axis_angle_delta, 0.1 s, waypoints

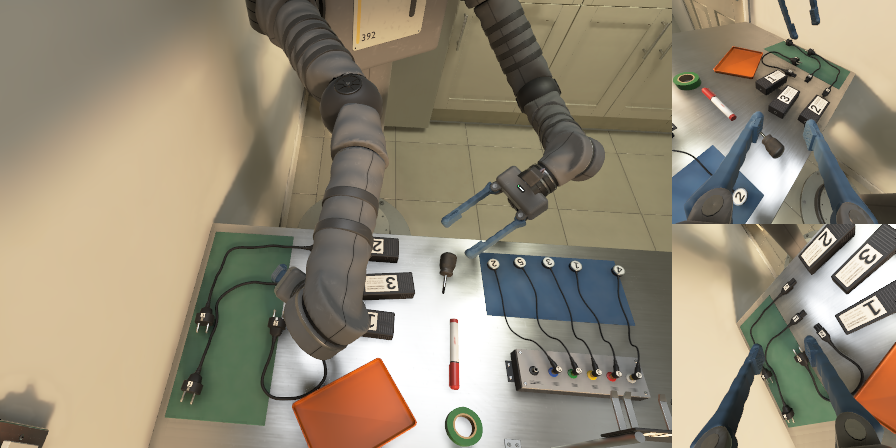R 558 -405 157, -56 0 -83, 70 54 -47, 64. L 568 -63 115, 3 -86 -51, -100 -5 2, 64. Camera 854 -462 814, -50 22 -84, 41 91 0

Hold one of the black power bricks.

right position: 1.0 2.3 -2.0; rotation: 0.37 -0.36 -0.86 17.9
left position: 4.2 -3.8 -2.4; rotation: 0.93 -0.04 0.37 8.9
